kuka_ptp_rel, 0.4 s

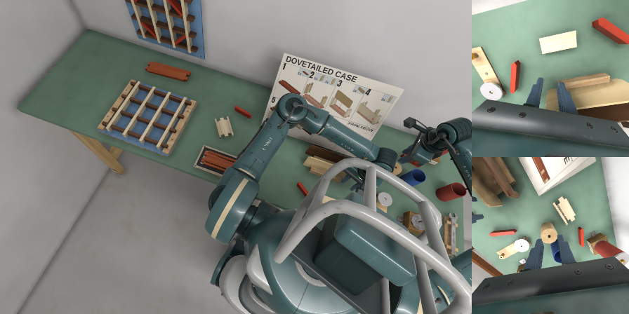R joints 100 38 -86 87 -88 96 -36, 532 -188 1036, 12 0 -99, 99 -7 12, 28. L joints 101 1 -99 91 -79 81 75, 385 -83 946, 0 0 -100, 23 97 0, 28. Torso joints 365. Base. Camera -92 161 1783, 38 17 -91, 51 -86 6

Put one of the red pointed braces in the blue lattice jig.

R: PTP_REL {A1 -0.02, A2 0.02, A3 0.00, A4 -0.03, A5 0.00, A6 -0.02, A7 -0.05}
L: PTP_REL {A1 -0.01, A2 -0.05, A3 -0.01, A4 -0.08, A5 0.01, A6 0.01, A7 -0.03}
SET_base({forward 3.1, left -38.2, turn_left -0.61})
